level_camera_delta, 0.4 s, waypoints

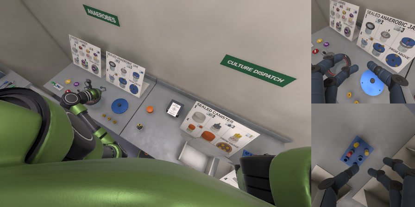R 731 853 -16, 2 100 3, 21 2 -98, 33, tips 0 -17 145, 12 49 146, -12 17 147. L -388 640 439, -16 62 77, 99 10 13, 33, tips 0 17 145, 12 -49 146, -12 -16 147. Base. Camera 1789, 0 89 45, 100 0 0

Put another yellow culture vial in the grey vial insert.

R522525494497506502499i500500500m500500500 L500500500500500501499t500499501i500500500m500501499 B500500500
